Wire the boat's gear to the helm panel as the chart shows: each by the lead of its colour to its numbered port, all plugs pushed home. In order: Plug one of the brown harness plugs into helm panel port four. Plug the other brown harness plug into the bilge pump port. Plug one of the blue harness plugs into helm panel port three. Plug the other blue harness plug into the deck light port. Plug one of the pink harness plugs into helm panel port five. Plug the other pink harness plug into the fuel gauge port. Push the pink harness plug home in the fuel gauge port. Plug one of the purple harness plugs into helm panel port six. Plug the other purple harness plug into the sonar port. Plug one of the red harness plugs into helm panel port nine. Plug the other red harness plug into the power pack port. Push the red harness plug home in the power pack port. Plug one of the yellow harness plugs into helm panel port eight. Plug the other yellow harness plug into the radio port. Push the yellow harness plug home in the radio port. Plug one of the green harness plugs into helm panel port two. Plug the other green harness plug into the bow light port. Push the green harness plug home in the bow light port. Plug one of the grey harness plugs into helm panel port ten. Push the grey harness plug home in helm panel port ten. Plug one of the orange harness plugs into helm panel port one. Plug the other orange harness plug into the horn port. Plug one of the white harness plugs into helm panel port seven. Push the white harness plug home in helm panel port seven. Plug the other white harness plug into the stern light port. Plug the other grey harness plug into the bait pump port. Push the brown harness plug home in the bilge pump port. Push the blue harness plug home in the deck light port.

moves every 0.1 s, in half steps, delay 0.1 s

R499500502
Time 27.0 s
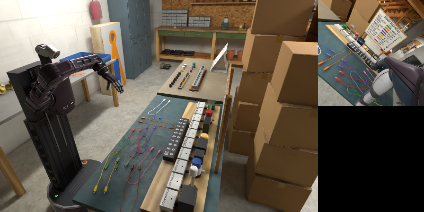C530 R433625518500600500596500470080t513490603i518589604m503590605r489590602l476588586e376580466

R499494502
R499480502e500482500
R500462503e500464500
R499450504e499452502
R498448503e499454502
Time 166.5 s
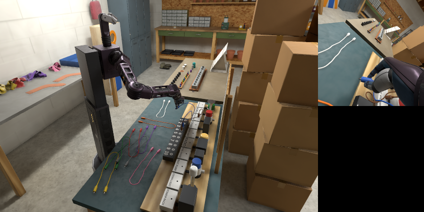C530 R535680556510599496543500590002t513529604i513550606m506538552r492536547l482535543e462625512

R524490429482494463500e463510491
R525490427482496463500
R525490424482496463500t502516494i503484494
R526490423484496464500t501511497i502489497
R527490421485496462500t501509497i502491497
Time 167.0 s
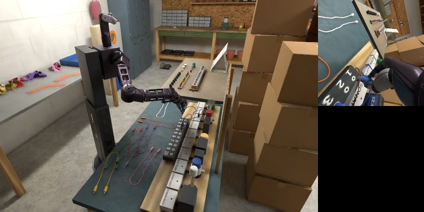C530 R543677536541589482539500592002t513529605i513550606m506538552r492536547l482535543e452630511

R529490418485496462500t501511497i502488496
R531500412483494461500t501509497i501490496
R534512411484494464500i501491497m500500501r500500501
R527534424488496469500t501511497i501490497
R522552442490498476500t501512496i501488496
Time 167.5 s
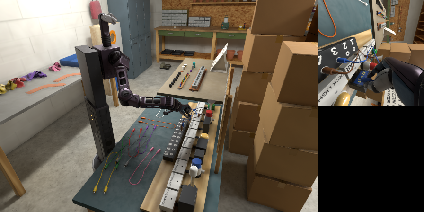C530 R552677513568569475535500594003t513529605i514550606m506538553r492536547l482535543e452640517

R513554468493500485500t502514496i502486495r500501500
R508546486t502515495i502484494
R501528496t502517494i503483493m500500499
R500512500t502511496i502488495r500500499
R499504502t502508497i502491497
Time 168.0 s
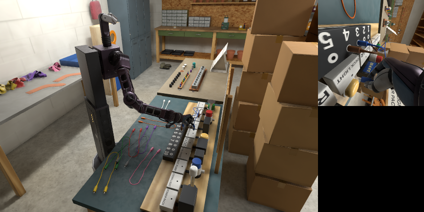C530 R554688506574562473534500594002t513529605i513550606m506538553r492536547l482535543e457646522

Ri501491497m500500501r500499500
Rl500500501
hold
hold
hold
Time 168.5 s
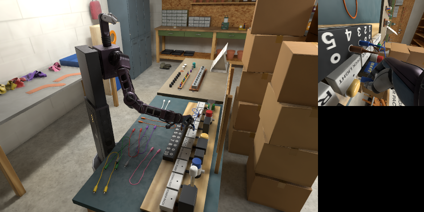C530 R554689506574562473534500594003t513528604i513550605m506538553r492535547l481535544e457646522

hold
R500498503
hold
hold
R499498504
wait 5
R499504502503500502500
R499510502508500506500
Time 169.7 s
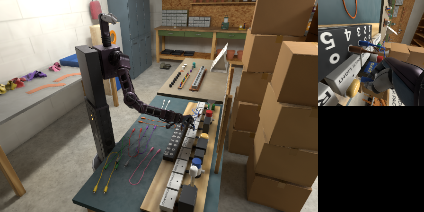C530 R554689506573562473534500594003t513528604i513550605m506538553r492535547l481535544e457646522

R499514502509500504500
R499514502506500502500
R498512503503500502500
R498510503
R499508502
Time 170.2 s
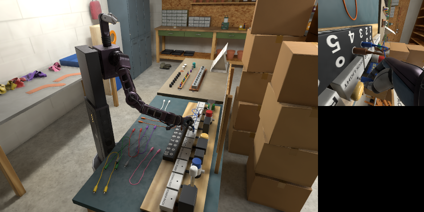C530 R554693506572566477534496594003t513528604i513550605m506538553r492535547l481535544e460646524

R499508502
hold
hold
R499502502t501511497i502490497
Rt501512496i502488496
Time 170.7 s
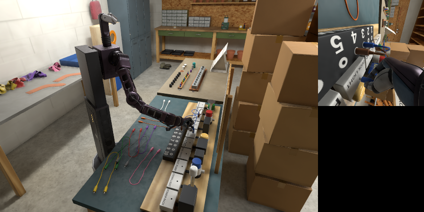C530 R554693506572566477534496594002t513529604i513550606m506538553r492535547l481535544e461646524

Rt502514496i502486495r500501500l500500499
Rt503515495i503484494m500500499
Rt503516494i503483493
Rt504520492i504479491
R499506502t504524490i504475488
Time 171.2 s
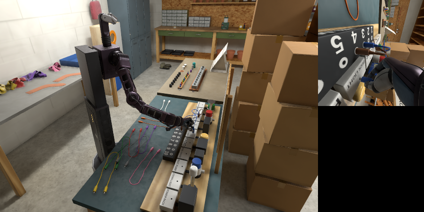C530 R554694506572566477534496594001t512530604i513550605m506538553r492536547l481535543e461646524

R499510502t504525489i505475488
R498514499
R498516499i505474488
R500518497
R498520496
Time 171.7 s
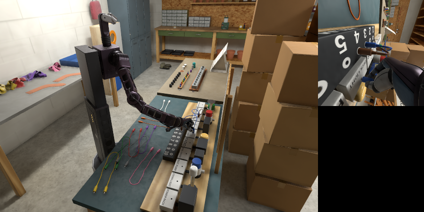C530 R554695506572565477534495594001t510531604i513551606m506538553r492536547l481535543e462647526

R498520496
R500520497t507522490r500500499
R501514498499500502500
hold
hold
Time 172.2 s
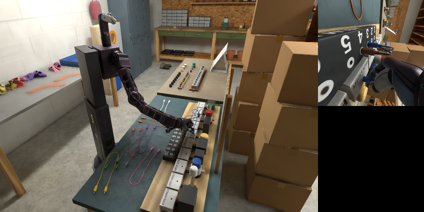C530 R554696505573565477534495594000t510532604i513551606m506538553r492536547l481535543e464647526

R502504501t506517494i504479492
R502498504t502506498i501493498
R502498504t500499500i500501500
Rt499497500i500503500
Rt499496500i499505500
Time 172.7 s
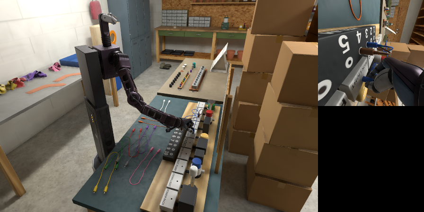C530 R554696505572566477534496594004t511529604i513554606m506538553r492536547l481535543e462647525

Rt501490500i500508499m500499504r500499503l501499503
Ri500506499m500499503l500499502
Ri500503499m500499506r500498506l501498505
Rt501498500m499499506r500499503l500499502
Ri500499500m499500505l501498503
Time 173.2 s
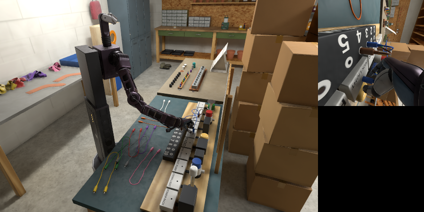C530 R554696506572566477534496594015t512520604i512560605m506536559r492534552l482533547e462647526

Rm500500503r500500502l501499502
hold
Rm500500501l500500501
Rt500498500i500501500r500500502l500500501
R491488506
R476474510e458496480
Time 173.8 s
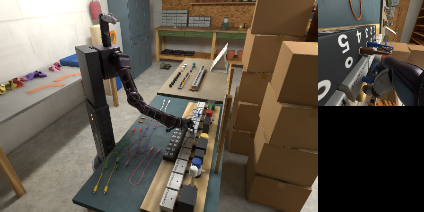C530 R554695506572566477534496594017t512519604i513560605m505536562r492534555l482532549e461647525

R461460514l500501501e436492469
R453452518
R446448521
R443448521
R439448523
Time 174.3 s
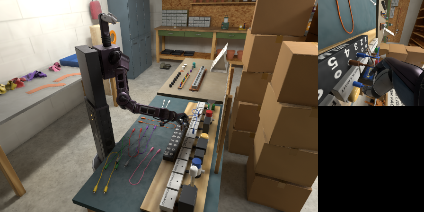C530 R542684510572566476534496594017t512518604i513561605m505536562r492534555l482533550e442644518

R438448525
R456460517
R481482509
hold
hold
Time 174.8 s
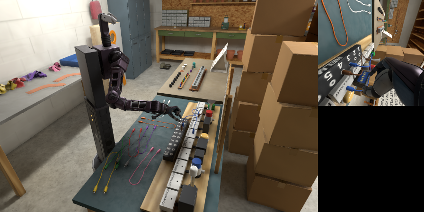C530 R533676513572566477534496594017t512518604i513561605m505536562r492534555l482533550e431641515

hold
hold
B499499498
B494495487
B485488469
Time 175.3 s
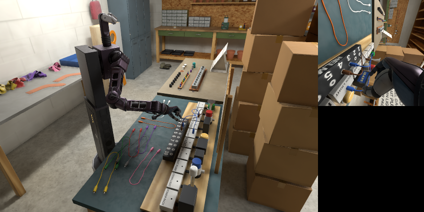C530 R532676511571566476535496594018t512518604i513561605m505536562r492534555l482533550e430641514

B475480451
B469476440
B467474435
B469476439
B475481451
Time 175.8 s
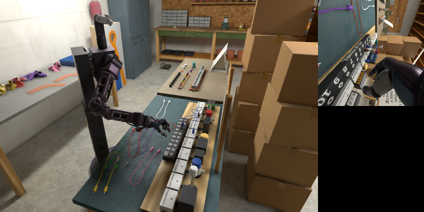C530 R504676467565566462553496585018t512518604i513561605m505536562r492534555l482533550e406641492

R501496508 B484488468
hold
hold
hold
hold
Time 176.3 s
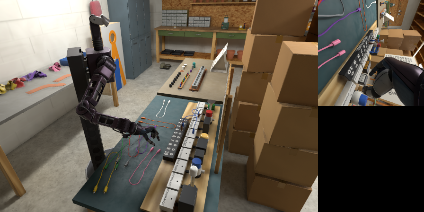C530 R496676458563566458558496582018t512518604i513561605m505536562r492534555l482533550e398641487

hold
hold
hold
hold
R500502507504508508500
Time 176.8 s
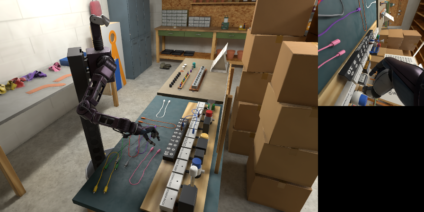C530 R495676458563566459558496581018t512518604i513561605m505536562r492534555l482533550e398641487

R496506512510516514500
R494508515516522519500e499488492
R494508515519524521500e505506503
R495508514521526522500e511514505
R496508512521528522500e511504498
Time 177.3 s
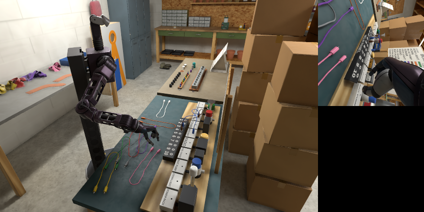C530 R493678460544580459572496569018t512518604i513561605m505536562r492534555l482533550e398640486

R496508509522528521500
R496508509522528521500
R496508509523526519500
R495508511524526517500
R497508510527528514500
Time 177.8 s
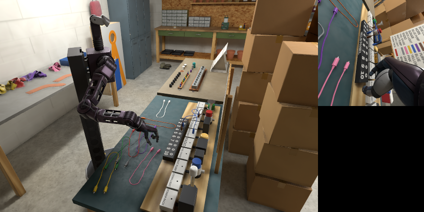C530 R491682463518594471588497547018t512518604i513561605m505536562r492534555l482533550e401638484

R497508508527528514500
R497508508526528511500
R497508508526526511500
R495508507527528510500
R495508507529528508500
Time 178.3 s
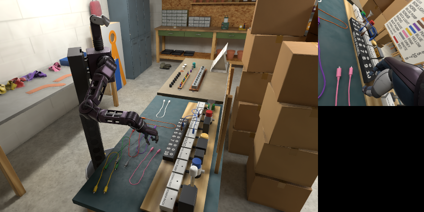C530 R490684464505599490597498526018t512518604i513561605m505536562r492534555l482533550e403638483

R495510507530528506500
R495510507528526505500
R495510507529526504500
R494510505528526503500
R494512505529528501500
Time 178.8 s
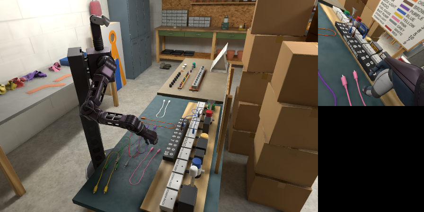C530 R488687466501599515600498501018t512518604i513561605m505536562r492534555l482533550e404641485

R494512505530528499500
R494512505531528498500
R491514506528526498500
R493514507528526495500
R493514507527528493500
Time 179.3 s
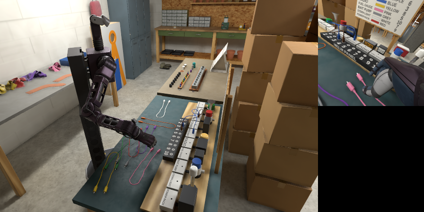C530 R486690468510591539597499477018t512518604i513561605m505536562r492534555l482533550e403646489

R493516507527528493500e486516520
R493518507527528493500e486516520
R491518506524526490500e488520523
R493518507521522491500
R489524512515514493500
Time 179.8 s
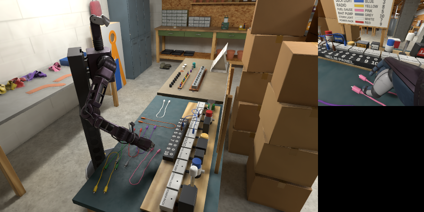C530 R485694470528579555589500455018t512518604i513561605m505536562r492534555l482533550e399651495

R491530513508508496500
R495522511
hold
hold
hold
R505518513t500503500i500498500
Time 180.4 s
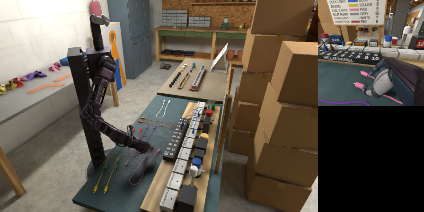C530 R484698471531576556588500452018t512518604i513561605m505536562r492534555l482533550e398654499

R510536527t501508499i501492499m500500499r500500499l500500498
R512544531t500503500i500497500m500500501r499500500l500500499
R511538525t501508499i501492499m500500499r500500498l500500498
R508530516t500502501i500498501m500500501r500500501l500500501
R505522511t500502501i500497501
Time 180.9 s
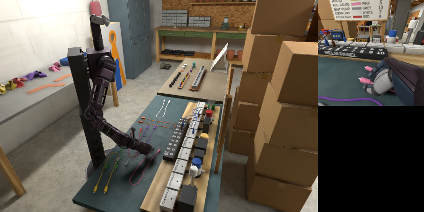C530 R486707477531576556588500452006t513526604i514553605m505536561r492534554l482533549e401658503

R501512506t500501501i500497501
Rt499504500i500494500
Rt499505500i500493500
Rt499505500i500492499
Rt500504499i501493498
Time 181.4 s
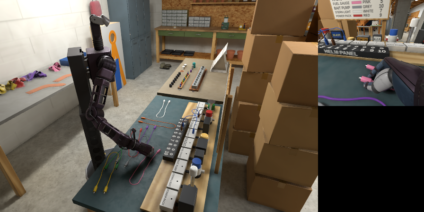C530 R486708477532576556588499452003t514527605i513551607m505536562r492534556l482533550e402659503

Rt500511496i502488495m500500498r500500498l500500498
Rt501517493i503482492m500500497l501500498
Rr500500497
R502500504t500518493i503483493m500500497l501500498
R502484504r500500498
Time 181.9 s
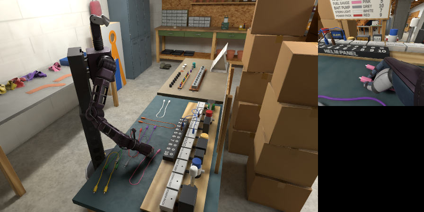C530 R486708477531577556588500452002t514528604i514549606m505536559r492534553l483533548e402659503

R505466506499498502500t500517494m500500497r500500498l500500498
R510454510492492504500t501512496i500487495r500500498l500500498
R516452512485482507500t504514496i500486495m500500497r500500498
R521456512483474507500t505516495i501484494r500500498l500500498
R522460513480470508500t505518494i503483493m500500498r500500498
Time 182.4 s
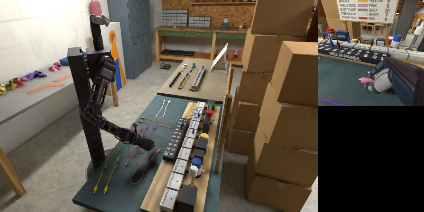C530 R489699479522582553592500462002t512528605i514549606m505536555r492534550l482533545e401654497

R523464516477468508500t503516494i502485494m500501498r500500498l500501498
R522466518475468507500t503510497i500490496r500501498
R523468516477468505500t503509497i499492497
R522472518478468504500i500492497l500501500
R523476516476468503500r499501500
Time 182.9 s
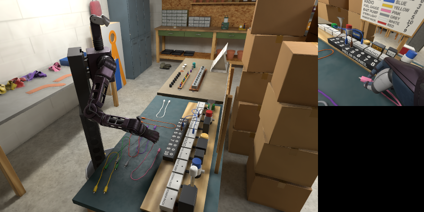C530 R494691482504592538599500489003t514528605i514550606m505537553r492535548l482534543e406647489

R522478518474468501500t501509497m500500501
R523480519476468500500
R523480519475468497500
R523482519476468495500t499508498
R522482518476468495500
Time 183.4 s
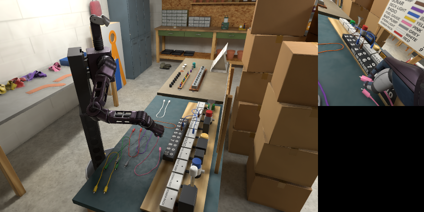C530 R499686485497599517598500517003t515528604i513550606m505537554r491535548l482535543e413642484

R522484518477468494500
R522486521476468493500
R522486521477470491500
R522488518478470489500
R522490518479468488500
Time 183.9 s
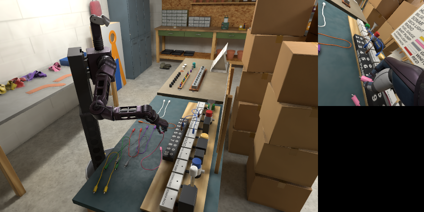C530 R505683489502600496590500544003t514528605i513550606m505537554r491535548l482535543e418638481

R520490520479468488500
R520490520479468488500
R520490520480468486500
R522490518482470484500
R520490517481470482500
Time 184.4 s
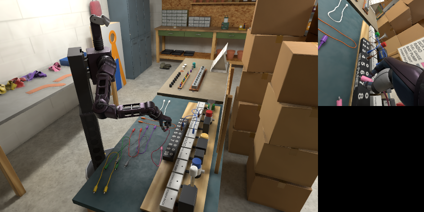C530 R511680492517597481574500567003t514528605i513550606m505537554r491535548l482535543e422636480

R520492517482468480500
R520492520484468481500
R522492518487468481500
R522492518487468481500
R522492518488468479500t499510497i502490497
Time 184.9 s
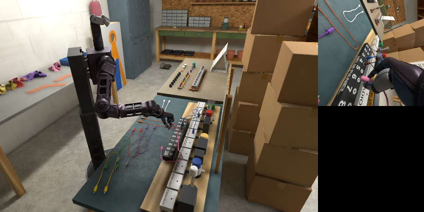C530 R517678496539589476552500585003t514528605i513550606m505537554r491535548l482535543e424636480

R522492518489468477500t499509497i501491497
R523496516490468476500
R524498517490470476500
R526502519492470477500
R526506519495468477500
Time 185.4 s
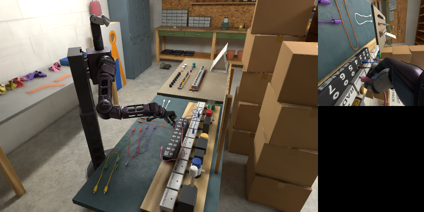C530 R524677500562576483527500596003t513528604i513550606m505537554r491535548l482535543e427639482

R527512517495468477500
R527520517496468475500
R521528515498472479500
R518534513500478483500
R515538510500488490500
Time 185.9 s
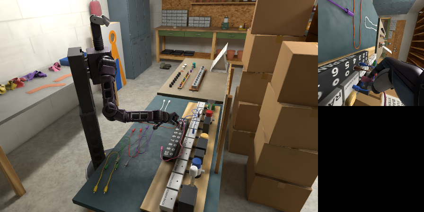C530 R531683504578563499502499600003t513528604i513550606m505537554r491535548l482535543e433647489

R510538510498496496500
R505526506
R502512504
R499504502
R499500502
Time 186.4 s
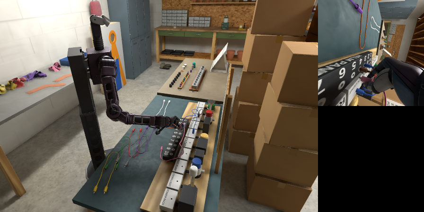C530 R533688505579561500500500600003t513528604i513550606m505537554r491535548l482535543e436650492

hold
hold
hold
hold
hold
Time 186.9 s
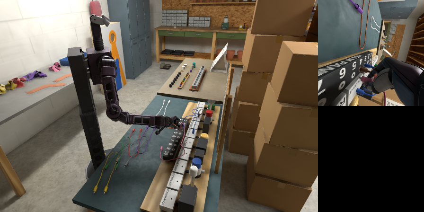C530 R533688505579561500500500600003t513528604i513550606m505537554r491535548l482535543e436650492

hold
hold
hold
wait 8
R499506502498500503500
R498512503494500505500
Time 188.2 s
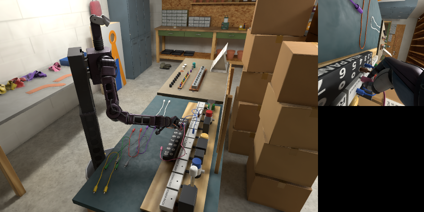C530 R533689505578562500500500600003t513528604i513550606m505537554r491535548l482535543e436650492

R498514503494500505500
R498514503497500505500
R500512503
R500512503
R499510502
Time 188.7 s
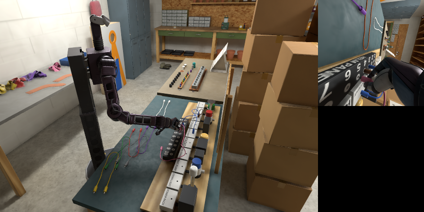C530 R533693505576564498500503600003t513528604i513550606m505537554r491535548l482535543e437650493

R498508503
R499506502
hold
Rt501510497i502489497
Rt501512496i502487496m500500499
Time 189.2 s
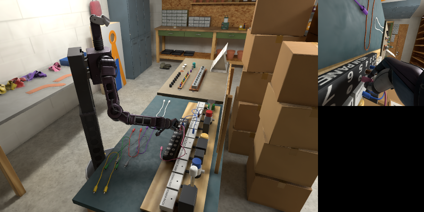C530 R532694506577564498500503600002t512528604i513550606m505537554r491535548l482535543e437650493

Rt502516495i503483494
R500506500t503522491i505477490
R501512498t503525489i505474487r500501499
R500516497
R500516497t504524489
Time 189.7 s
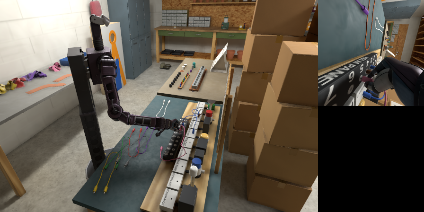C530 R532695505577564498500503600001t512530604i513550606m505537553r491536547l482535543e437651494

R501518496
R502520497499500502500
R502518497
R500516497
R501516498
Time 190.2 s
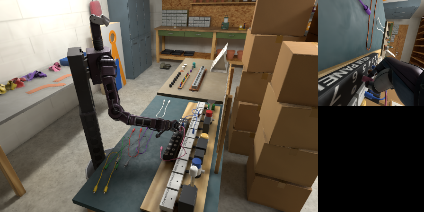C530 R532696505577564498500503600001t512531603i513551606m505537553r491536547l482535543e438652495

hold
hold
R502506501t503512496i503485495
R502498504t501500500i500499500
R502498504t500498500i500502500
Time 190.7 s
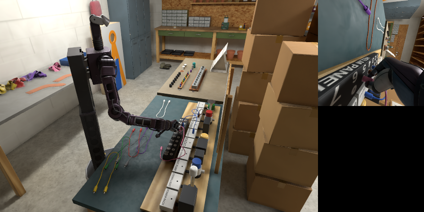C530 R532696505577564498500503600002t512530604i513551606m505537553r491536547l482535543e438651495

Rt499496500i499504500
Rt499490500i499509499m500500502r500500501l500500501
Rt500490500m500499504r500500503l500499503
Rt501494500i500504499r500498505
R499498502m500500506r500499503l501498504
